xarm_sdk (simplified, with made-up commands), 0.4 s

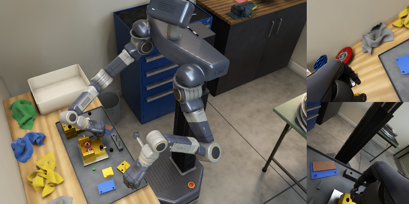R 438 -48 85, -6 1 -100, -98 17 6, 1, tips 15 36 124, 16 59 126, 6 45 63, -10 43 56, -22 42 51. L 425 353 195, 0 0 -100, -98 -17 0, 12, tips 15 -28 124, 15 -66 126, 6 -43 74, -10 -40 66, -22 -39 60. Base. Camera 638 915 1272, -34 -62 -71, -88 48 0
right.set_servo_cartesian([437.8, -47.8, 84.8, 176.4, -0.3, -100.0])
right.set_gripper_position(12)
right.move_thumb(15.5, 35.5, 124.3)
right.move_index(16.4, 58.7, 125.8)
right.move_middle(6.4, 45.0, 63.1)
right.move_ring(-10.1, 42.9, 55.9)
right.move_little(-21.8, 41.9, 51.1)
left.set_servo_cartesian([424.9, 353.2, 195.3, -179.9, 0.2, -79.9])
left.set_gripper_position(102)
left.move_thumb(15.2, -27.9, 124.5)
left.move_index(15.3, -65.6, 125.8)
left.move_middle(6.4, -43.3, 74.3)
left.move_ring(-9.9, -40.2, 66.5)
left.move_little(-21.5, -39.2, 59.9)
base.move(0.0, 0.0, 0.0)

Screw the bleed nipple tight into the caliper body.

right.set_servo_cartesian([451.2, -48.1, 84.7, 176.3, -0.5, -70.6])
right.set_gripper_position(0)
right.move_thumb(16.9, 45.6, 121.3)
right.move_index(17.7, 48.6, 122.5)
right.move_middle(6.4, 45.0, 62.9)
right.move_ring(-10.2, 43.1, 55.6)
right.move_little(-21.1, 41.1, 51.0)
left.set_servo_cartesian([424.8, 353.6, 195.5, -179.9, 0.2, -79.9])
left.set_gripper_position(100)
left.move_thumb(15.2, -27.1, 124.1)
left.move_index(15.2, -65.4, 125.8)
left.move_middle(6.4, -43.2, 74.4)
left.move_ring(-9.9, -40.3, 66.6)
left.move_little(-21.1, -39.5, 59.5)
